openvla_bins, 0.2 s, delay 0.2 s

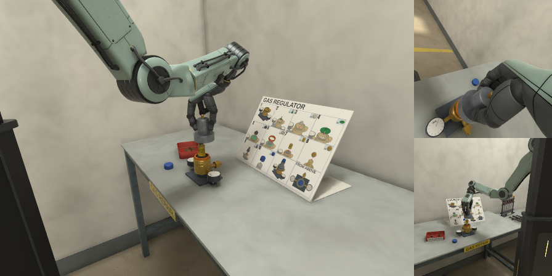R -14 -45 869, 6 95 31, -88 -10 47, 35, tips 19 27 149, 31 82 150, 8 81 150, -13 51 68. Base. Camera 1235, -6 -95 -31

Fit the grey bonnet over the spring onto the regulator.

127 129 128 128 126 129 44 128 128 128 128 128 128 128 128 128 128 128 128 128 128 128
